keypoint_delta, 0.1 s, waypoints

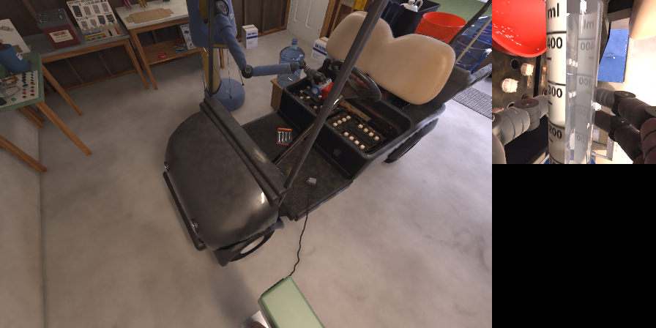R 694 1101 1698, 66 34 -67, 21 -94 -27, 50, tips 0 -40 176, 15 33 178, -15 34 178. Base. Camera 1822, 0 81 59, 100 0 0

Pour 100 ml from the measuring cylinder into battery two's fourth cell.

R501498502501486492497512502t500526492i500477493m500476492 B500500500
